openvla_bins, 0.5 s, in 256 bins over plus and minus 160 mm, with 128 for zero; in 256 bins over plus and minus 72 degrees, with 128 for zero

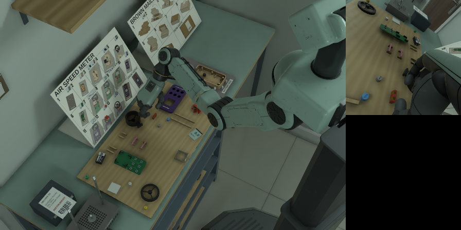R -86 -14 1819, 1 59 81, -71 57 -41, 20, tips 22 29 129, 23 84 131, 8 52 90, -14 49 79. Base. Camera 2288, -1 -59 -81

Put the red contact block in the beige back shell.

128 128 128 128 120 118 44 128 128 128 128 128 128 128 128 128 128 128 128 128 128 128
